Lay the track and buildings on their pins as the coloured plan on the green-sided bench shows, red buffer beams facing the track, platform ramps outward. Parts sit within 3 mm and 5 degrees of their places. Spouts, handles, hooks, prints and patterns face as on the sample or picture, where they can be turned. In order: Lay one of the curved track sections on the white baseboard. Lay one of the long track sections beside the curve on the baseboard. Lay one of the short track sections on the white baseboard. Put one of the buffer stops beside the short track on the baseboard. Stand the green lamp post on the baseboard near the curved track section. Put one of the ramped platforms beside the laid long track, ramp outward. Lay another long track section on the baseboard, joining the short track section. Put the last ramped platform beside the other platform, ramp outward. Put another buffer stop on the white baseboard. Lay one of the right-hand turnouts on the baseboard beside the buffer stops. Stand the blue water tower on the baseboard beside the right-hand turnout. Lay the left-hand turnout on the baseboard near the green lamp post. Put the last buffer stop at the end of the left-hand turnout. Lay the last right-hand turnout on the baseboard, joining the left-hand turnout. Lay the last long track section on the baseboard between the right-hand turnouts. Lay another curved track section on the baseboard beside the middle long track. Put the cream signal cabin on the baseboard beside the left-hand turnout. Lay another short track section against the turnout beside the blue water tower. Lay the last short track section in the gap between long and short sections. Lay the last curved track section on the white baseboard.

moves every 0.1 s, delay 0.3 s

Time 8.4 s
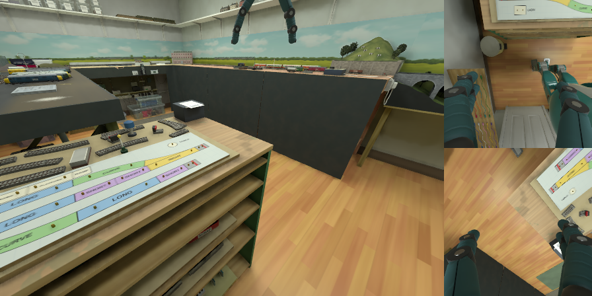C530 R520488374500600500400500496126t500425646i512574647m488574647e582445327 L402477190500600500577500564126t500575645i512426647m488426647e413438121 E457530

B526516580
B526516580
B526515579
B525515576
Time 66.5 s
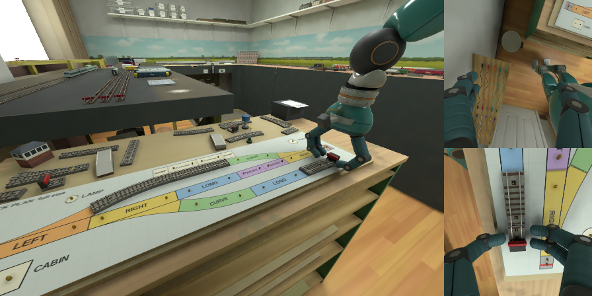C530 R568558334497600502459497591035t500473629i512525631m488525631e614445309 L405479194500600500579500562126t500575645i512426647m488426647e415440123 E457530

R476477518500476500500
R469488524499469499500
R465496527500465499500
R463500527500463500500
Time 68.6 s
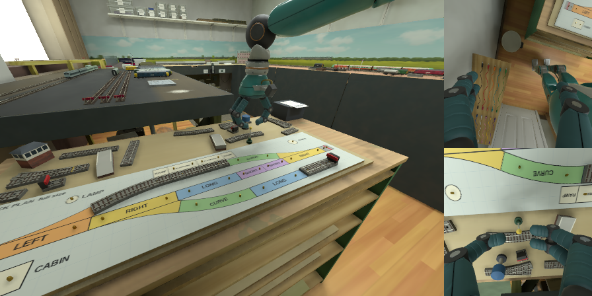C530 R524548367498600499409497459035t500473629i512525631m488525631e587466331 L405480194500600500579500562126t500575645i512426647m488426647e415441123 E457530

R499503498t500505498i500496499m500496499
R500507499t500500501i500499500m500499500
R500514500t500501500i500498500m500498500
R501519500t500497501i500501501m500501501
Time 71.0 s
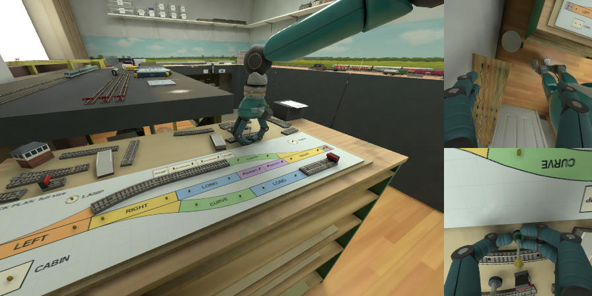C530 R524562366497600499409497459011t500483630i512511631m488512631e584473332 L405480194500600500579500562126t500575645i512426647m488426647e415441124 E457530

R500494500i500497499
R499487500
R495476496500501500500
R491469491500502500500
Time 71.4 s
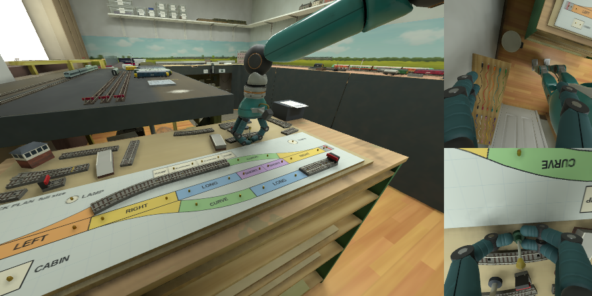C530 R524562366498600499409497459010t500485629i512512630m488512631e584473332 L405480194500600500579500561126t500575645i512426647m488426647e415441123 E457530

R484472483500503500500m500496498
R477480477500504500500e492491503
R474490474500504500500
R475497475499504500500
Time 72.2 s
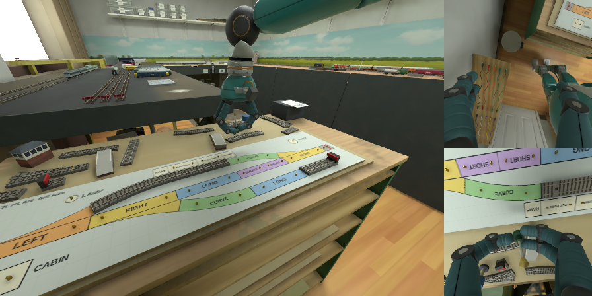C530 R512547354498600499406497466010t500485629i512511631m488512631e582467333 L405479194500600500579500561126t500575645i512426647m488426647e415440124 E457530

hold
hold
B500500501
B501500507
B502502519
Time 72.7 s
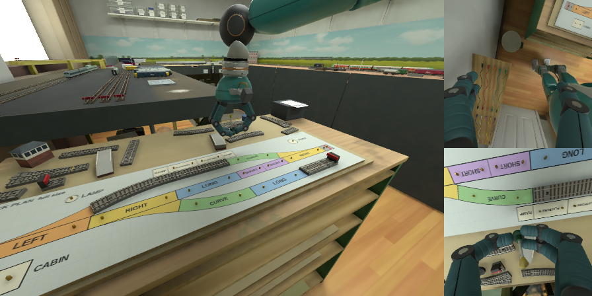C530 R509547351498600499405498468010t500485629i512511631m488512631e580468334 L405479194500600500579500562126t500575645i512426647m488426647e415440124 E457530

B503503532
B504504545
B505505556
B506506565
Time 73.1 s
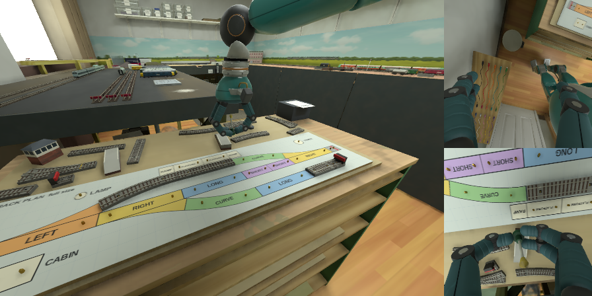C530 R507547351498600499406497467010t500485629i512511631m488512631e580468334 L405479193500600499578500563126t500575645i512426647m488426647e415440123 E457530

B506507571
B507507574
B507507575
B507507574
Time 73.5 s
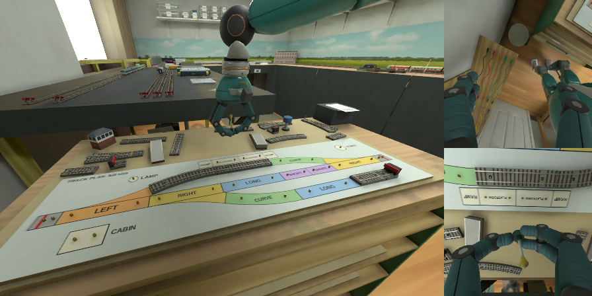C530 R501547345498600499406497465010t500485629i512511631m488512631e576467329 L402479185500600500577500564126t500575645i512426647m488426647e412440118 E457530

B506506571
B505506565
B505505556
B504504545
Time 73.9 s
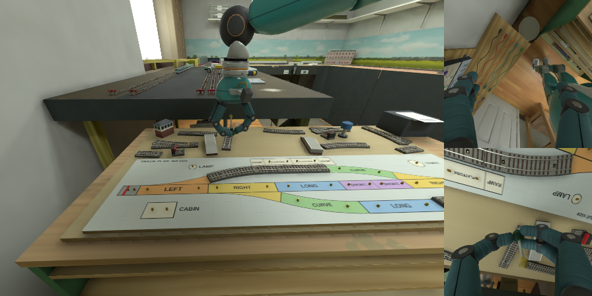C530 R505543350498600499406498467010t500485629i512511631m488512631e577464334 L404475192500600500578500562126t500575645i512426647m488426647e414437122 E457530

B503503532
B502502519
hold
hold
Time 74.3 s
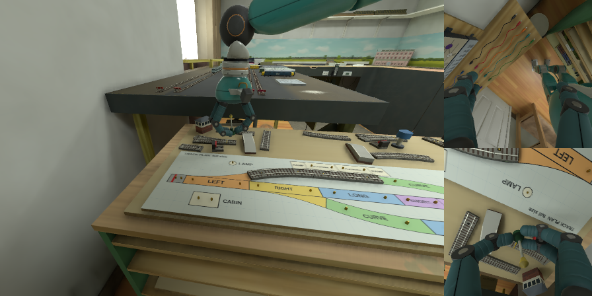C530 R503545348498600499406498466010t500485629i512511631m488512631e577465331 L403477190500600500578500563126t500575645i512426647m488426647e413438120 E457530

hold
hold
hold
R501502495
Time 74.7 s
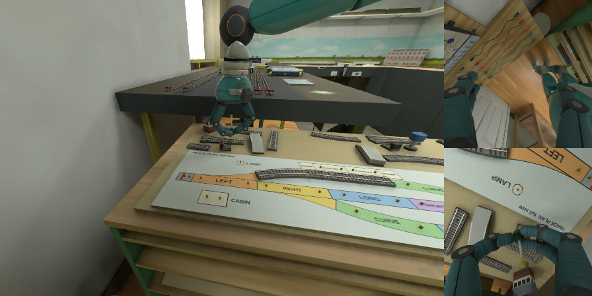C530 R507546351498600499405498468010t500485629i512511631m488512631e578466334 L403478194500600500579500562126t500575645i512426647m488426647e413439123 E457530

R503504488499500501500
R506507480499500502500
R507509474499500503500
R508511472499500503500
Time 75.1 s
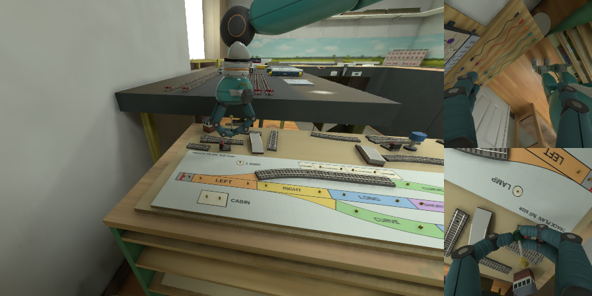C530 R507546349498600499405497468010t500485629i512511631m488512631e578466334 L403478194500600500579500562126t500575645i512426647m488426647e413439123 E457530

R507512473498500503500
R505512481
R503512489499500501500
R501511495
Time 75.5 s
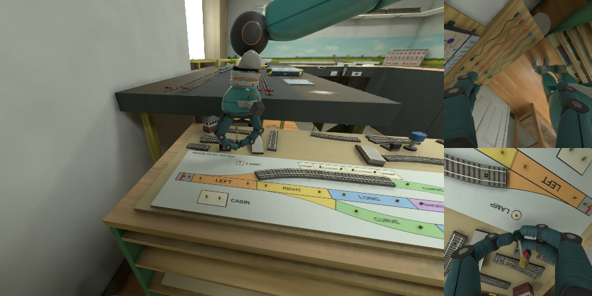C530 R510550338494600497406493468010t500485629i512511631m488512631e583466332 L403478194500600500579500562126t500575645i512426647m488426647e413439123 E457530

R501510499
R500508501
R500507500
R500505500
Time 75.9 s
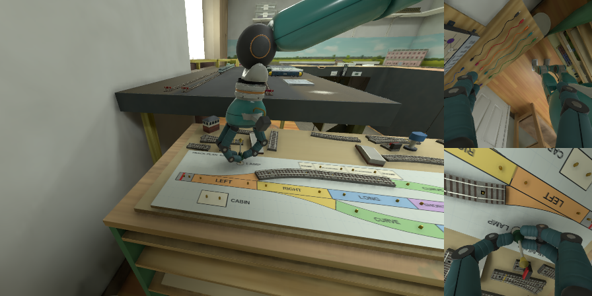C530 R511555334492600496406491468010t500485629i512511631m488512631e585468332 L403478194500600500579500562126t500575645i512426647m488426647e413439123 E457530

R500504500
R500503499
Rt500501500i500498499
Rt500502500
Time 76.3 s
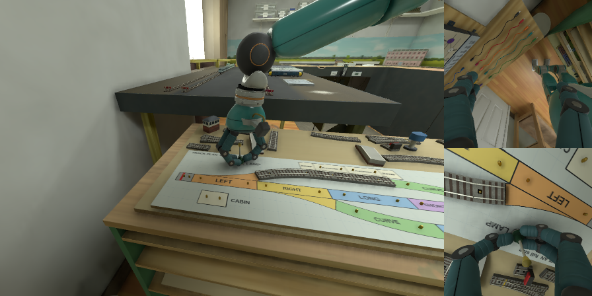C530 R511558334492600496406491468009t500485629i512511631m488511631e584470332 L403478194500600500579500562126t500575645i512426647m488426647e413439123 E457530

hold
Rm500497498
Rt500501500i500499500m500499500
Rt500499500i500501500m500501500
Rt500498500i500502500m500502500
Rt500496500i500504500m500504500
Rt500495501i500505500m500505500
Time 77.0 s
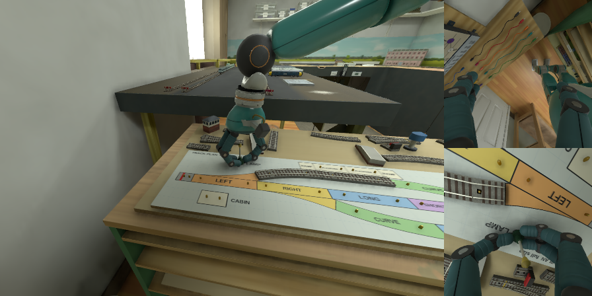C530 R511558334492600496406491468009t500485629i512511631m488511631e584470332 L403478194500600500579500562126t500575645i512426647m488426647e413439123 E457530

Rt500491502i500509500m500510500
Rt500490502m500508500
Rt500490502m500505500
hold
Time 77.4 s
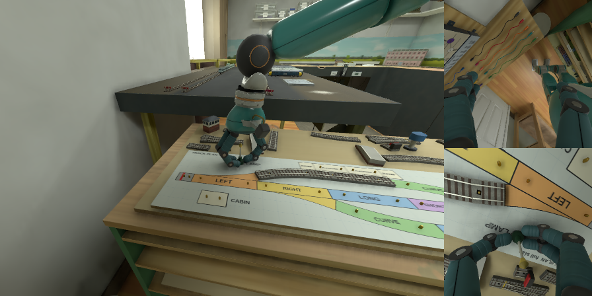C530 R511558334492600496406491468016t500482628i512514631m488515631e584470332 L403478194500600500579500562126t500575645i512426647m488426647e413439123 E457530

hold
hold
R501500501
R501495501t500498502
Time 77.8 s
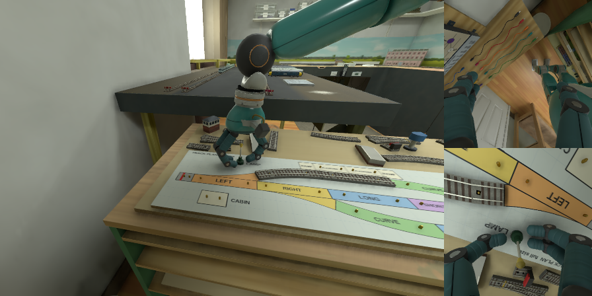C530 R511558334492600496406491468030t500474629i512521631m488522631e584470332 L403478194500600500579500562126t500575645i512426647m488426647e413439123 E457530

R500487501
R499474501t500503500
R500464501t500505499
R503461506500503500500t500505499
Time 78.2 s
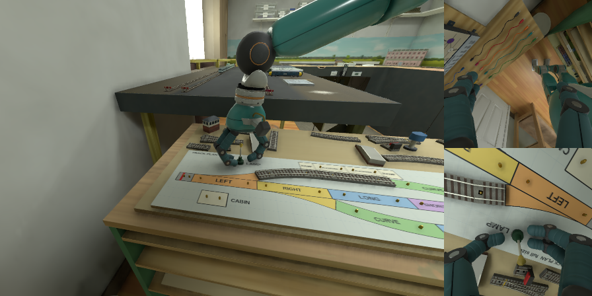C530 R511556334492600496406491468033t500471630i512521631m488522631e584469332 L403478194500600500579500562126t500575645i512426647m488426647e413439123 E457530

R507464513500506499500
R513474525501510499500
R518486534501514498500
R522496541501518497500e504492497
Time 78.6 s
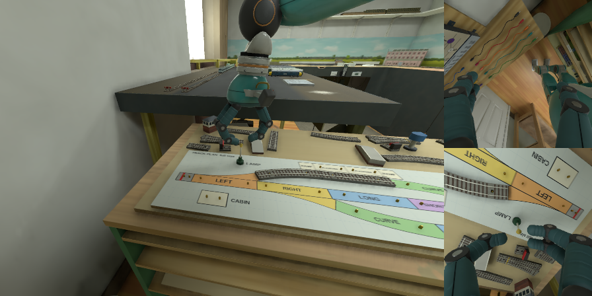C530 R511544335492600496405491469030t500475630i512521631m488522631e587463331 L403478194500600500579500562126t500575645i512426647m488426647e413439123 E457530

R523504542501519497500
R520516536501515497500t500501500
R515526527501511498500
R508525515501507499500
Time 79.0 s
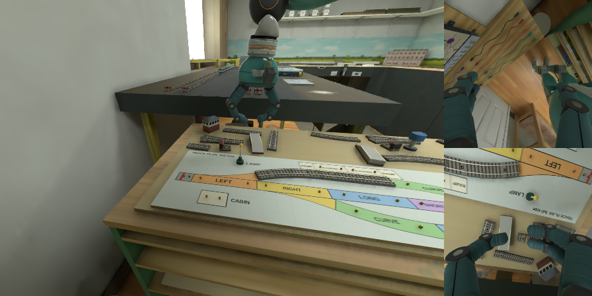C530 R520536351495600499400495492028t500476630i512521631m488522631e591458328 L403478194500600500579500562126t500575645i512426647m488426647e413439123 E457530

R504518506
R502510501
R500503500
hold
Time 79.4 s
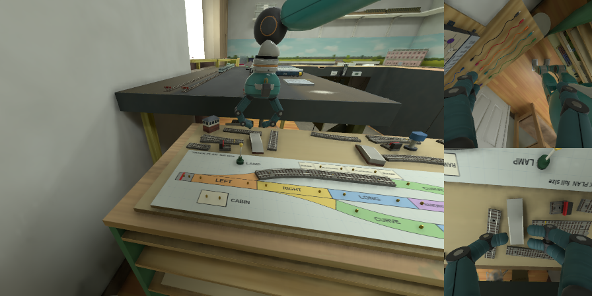C530 R525545361497600500400497507028t500477630i512521631m488522631e590461329 L403477194500600500579500562126t500575645i512426647m488426647e413439123 E457530

hold
R500502501t500496500i500504500m500504500
R500505502t500494500i500506500m500506500
R500509502i500506500
R499512502499501499500
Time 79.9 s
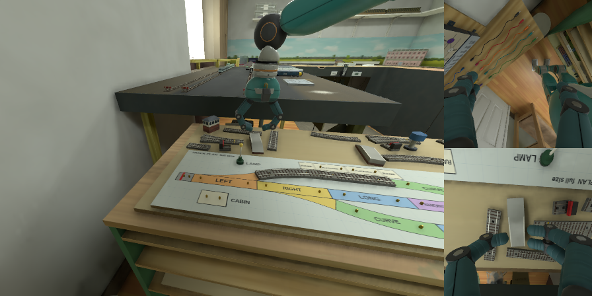C530 R525547361497600501400497507028t500477630i512522631m488522631e590462330 L403477194500600500579500562126t500575645i512426647m488426647e413439123 E457530

R500513502
R500513501500500500500
R500511500
R500509500
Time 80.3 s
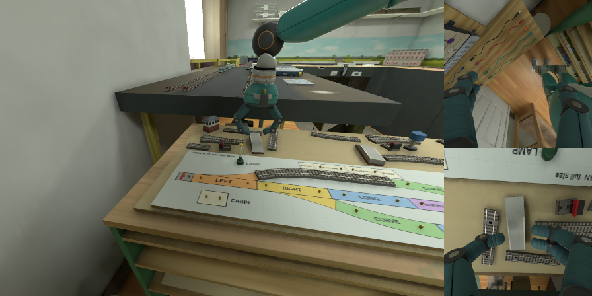C530 R525551362498600500400498508039t500471630i512527631m488527631e588464330 L403477194500600500579500562126t500575645i512426647m488426647e413439123 E457530

R500507500
R500506500
hold
R500501500
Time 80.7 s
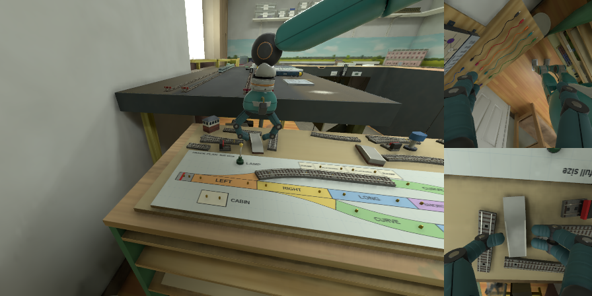C530 R525556362498600500400498508040t500471630i512528631m488528631e587466331 L403477194500600500579500562126t500575645i512426647m488426647e413439123 E457530

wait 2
Rt500508500i500495500m500494500
hold
Ri500495500
Ri500495500m500494500
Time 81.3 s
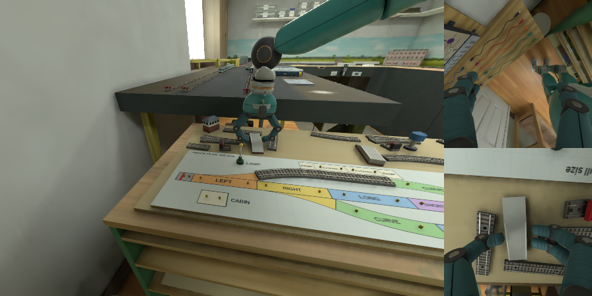C530 R525557362498600500400498508040t500471630i512528631m488528631e587467331 L403477194500600500579500562126t500575645i512426647m488426647e413439123 E457530

Rt500496500i500495500m500499500
Rt500499498i500498499m500497498
R500500500t500504497i500496498m500495497
Rt500510495i500495497m500492496
R500496500t500508496m500494497
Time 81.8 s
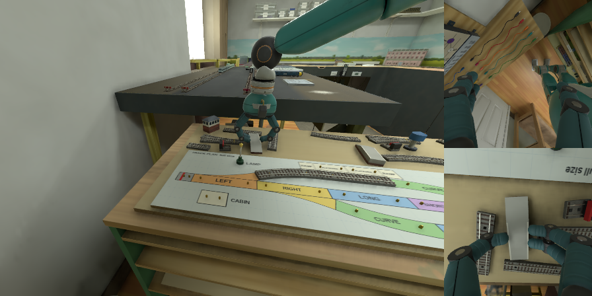C530 R525557362497600500400497507028t500477630i512522631m488522632e587467331 L403477194500600500579500562126t500575645i512426647m488426647e413439123 E457530

R500490500t500506498m500494499
R501483499500501500500i500496499
R503476498500504500500t500506498i500495499m500494498
R509478495500510500500t500508497m500493497
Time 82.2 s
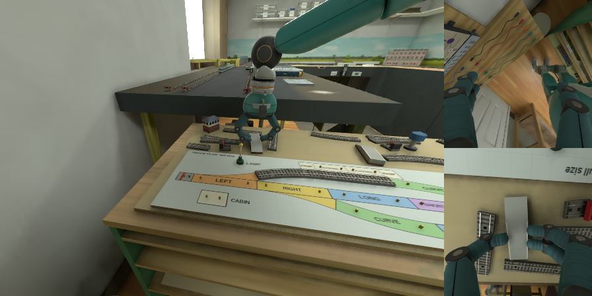C530 R525557362498600500400498508026t500477629i512521630m488520630e587467331 L403477194500600500579500562126t500575645i512426647m488426647e413439123 E457530

R518487491500517500500i500494498m500492497
R526495486500525500500t500509496i500493497
R533498483500533500500t500510495m500491496
R537499481500537500500
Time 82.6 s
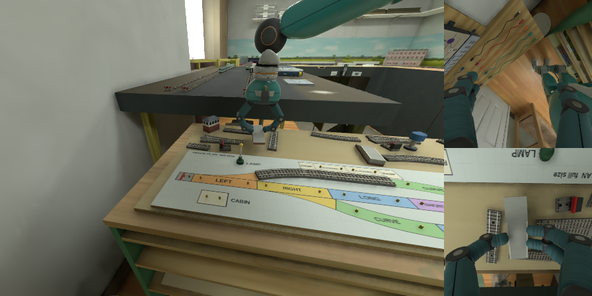C530 R527548361498600501401497515026t500477629i512520630m488520631e590462329 L403477194500600500579500562126t500575645i512426647m488426647e413439123 E457530

R539500480500539500500t500511495i500492497m500490496
R539500479500539500500
R539500479500539500500
R538499479500539500500
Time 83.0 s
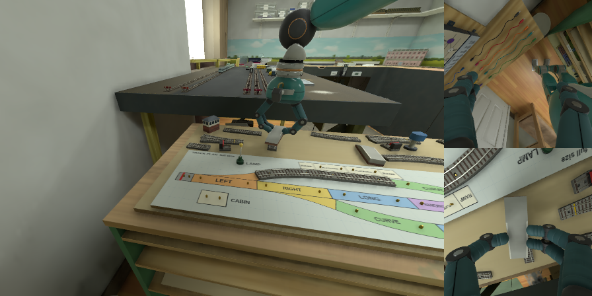C530 R540546354498600502418498557026t500478630i512520631m488520631e601455322 L403477194500600500579500562126t500575645i512426647m488426647e413439123 E457530

R538499480500539500500
R536499481500537500500
R532500483500533500500e511483479
R525500486500525500500
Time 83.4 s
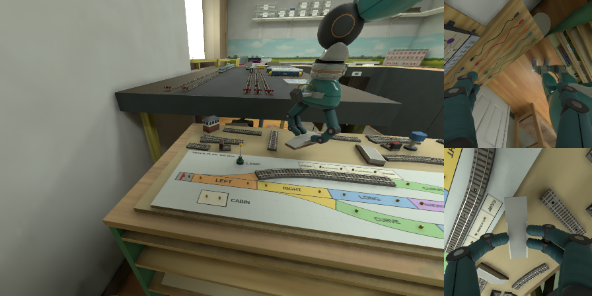C530 R557547345499600502463498593025t500478630i512520631m488520631e609445312 L403477194500600500579500562126t500575645i512426647m488426647e413439123 E457530

R516500491500517500500
R509500496500509500500
R504500499
hold
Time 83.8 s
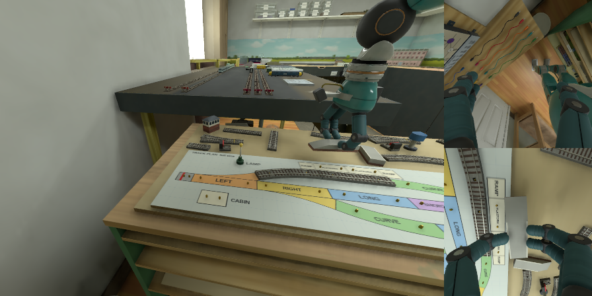C530 R570547338500600503510497599025t500478630i512520631m488520631e614437303 L403477194500600500579500562126t500575645i512426647m488426647e413439123 E457530

hold
hold
R495500497
R491501494
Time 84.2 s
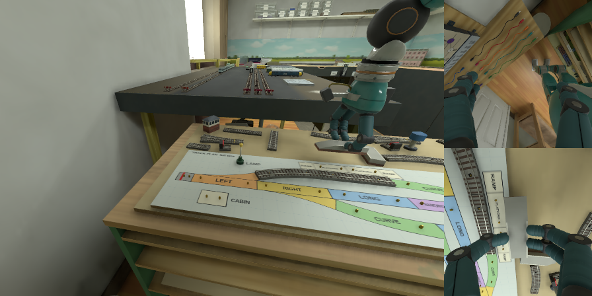C530 R573547337500600502518498598025t500478630i512520631m488520631e614436302 L403477194500600500579500562126t500575645i512426647m488426647e413439123 E457530

R484502490
R479503487i500491496m500489494
R478505487
R481507488499501499500
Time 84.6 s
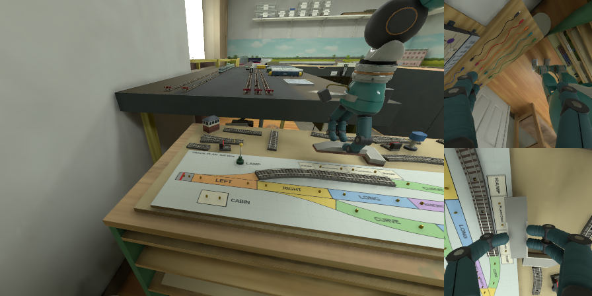C530 R570547335500600502518498598025t500478630i512520631m488520631e614436302 L403477194500600500579500562126t500575645i512426647m488426647e413439123 E457530

R488508492
R494509496500500500500
R498509499
R500508500
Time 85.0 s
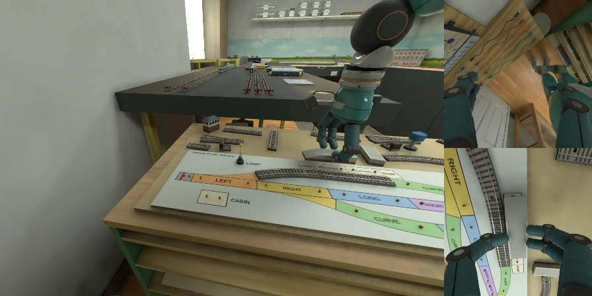C530 R562549330501600502518498598025t500478630i512520631m488520631e612440307 L403477194500600500579500562126t500575645i512426647m488426647e413439123 E457530

R500506500
R500505500
R500505500
R500506500
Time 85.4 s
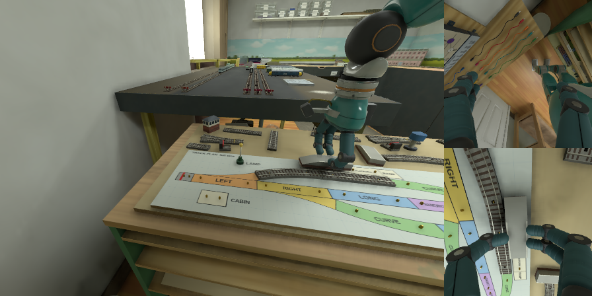C530 R561553329501600502518498598025t500478630i512520631m488520631e611442309 L403477194500600500579500562126t500575645i512426647m488426647e413439123 E457530

hold
hold
R500499500i500492498m500490496
R500493500
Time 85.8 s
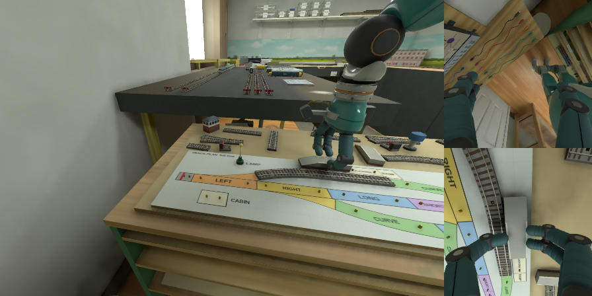C530 R561554330501600502518497598026t500477630i512520630m488519630e611443310 L403478194500600500579500562126t500575645i512426647m488426647e413439124 E457530

R500486501
R502483501
R508489504
R514496509
R521500514
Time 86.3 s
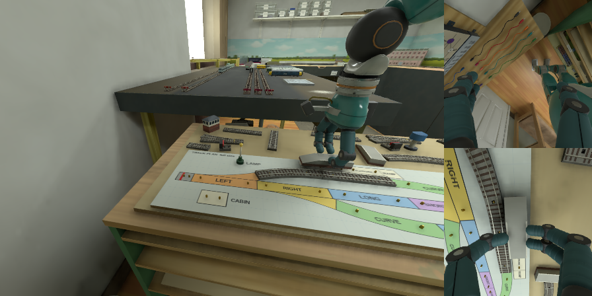C530 R561551328501600502518498598025t500477630i512520631m488519631e611441307 L404477192500600499578500562126t500575645i512426647m488426647e414439121 E457530

R525500516500500501500
R521499512
R513499508
R506500504
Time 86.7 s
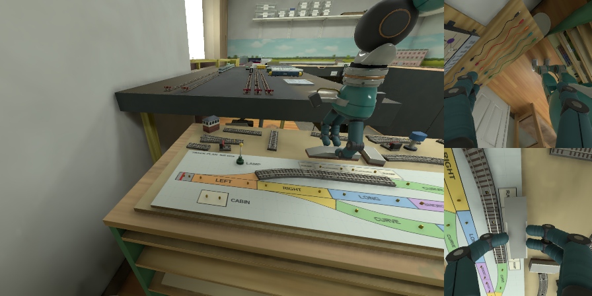C530 R566548333501600502518498598025t500477630i512520631m488519631e613438305 L403477194500600500579500562126t500575645i512426647m488426647e413439123 E457530

hold
hold
hold
R496500497
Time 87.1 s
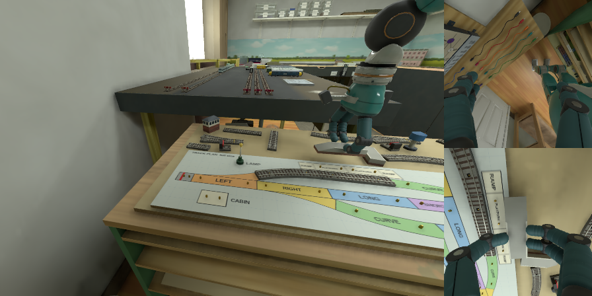C530 R573548337500600502518498598025t500477630i512520631m488519631e613436303 L403477194500600500579500562126t500575645i512426647m488426647e413439123 E457530

R491500494
R484501490
R479502487500499500500
R478503487
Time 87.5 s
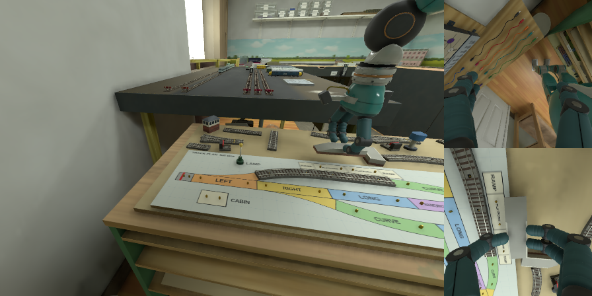C530 R572548336500600502518498598025t500477630i512520631m488519631e613436303 L403477194500600500579500562126t500575645i512426647m488426647e413439123 E457530

R481504488
R488506492
R494507496
R498507499
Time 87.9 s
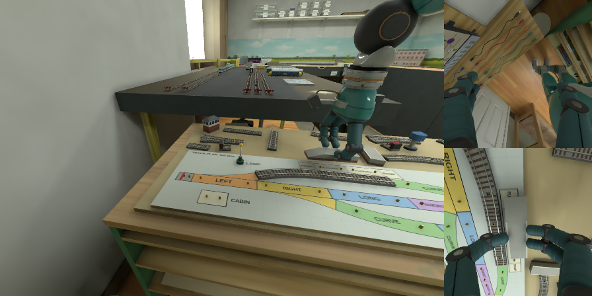C530 R564549331500600502517498598025t500477630i512520631m488519631e612438306 L403477194500600500579500562126t500575645i512426647m488426647e413439123 E457530

R500507500
R501507500
R501507500
R500506500
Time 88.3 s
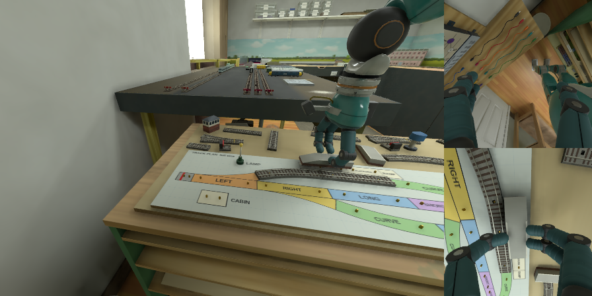C530 R561552330500600502517498598025t500477630i512520631m488519631e611441309 L403477194500600500579500562126t500575645i512426647m488426647e413439123 E457530

R499504500
R499502500
hold
hold
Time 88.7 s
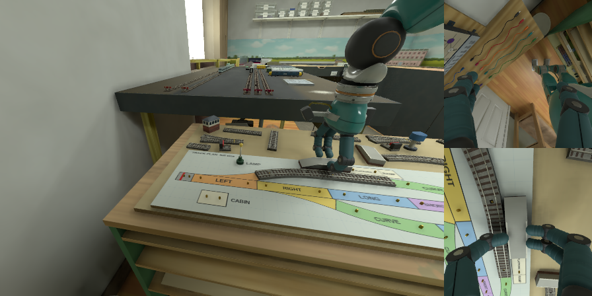C530 R561555329501600502517498598025t500477630i512520631m488519631e611443310 L403477194500600500579500562126t500575645i512426647m488426647e413439123 E457530

Rt500506497i500496498m500495498
Rt500500501i500499500m500499500
Rt500498500i500501500m500502500
Rt500497500i500503500m500503500
Rt500495500i500505500m500505500
Rt500493500i500509500m500508500
Rt500496500i500507500m500506500
Ri500504500
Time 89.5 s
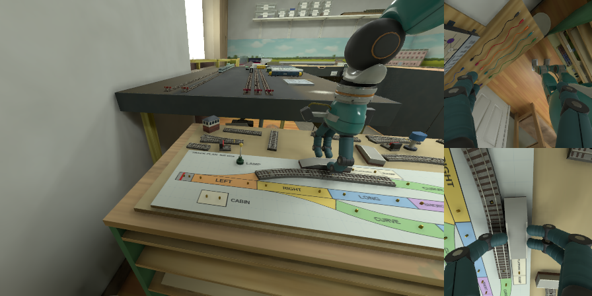C530 R561555329500600502517498598029t500475630i512521631m488521631e611443310 L403478194500600500579500562126t500575645i512426647m488426647e413439123 E457530

hold
Rt500501499
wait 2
R500497501
R499493501
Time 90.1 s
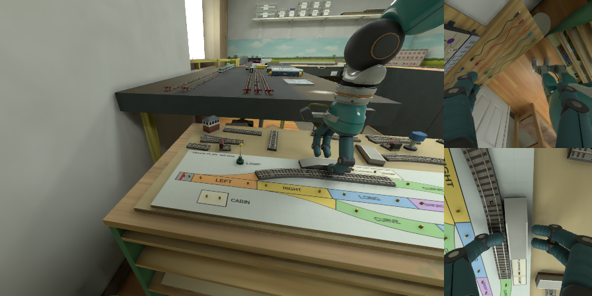C530 R561555329500600502517498598040t500471629i512528631m488528631e611443310 L403477194500600500579500562126t500575645i512426647m488426647e413439123 E457530

R496490505
R490490512500501500500
R484493521
R477497530500502500500
R472500537
